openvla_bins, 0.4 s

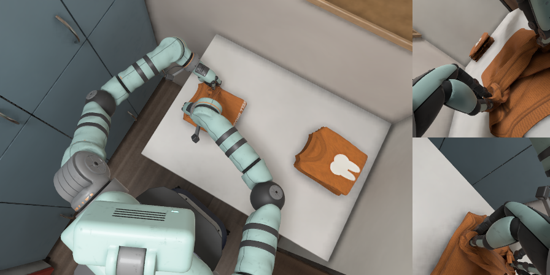R -35 -71 1153, 25 24 94, -75 -57 35, 0, tips 11 29 106, 17 41 105, 3 42 105. L 28 -179 1181, 33 32 89, -83 -35 43, 0, tips 12 -28 105, 18 -39 104, 3 -38 104. Base. Camera 1146, 0 -23 -97

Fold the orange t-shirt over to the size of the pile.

128 128 128 129 125 129 7 127 106 134 129 149 134 128 145 131 128 127 128 130 125 129 19 127 146 132 131 105 134 127 110 132 128 128 128
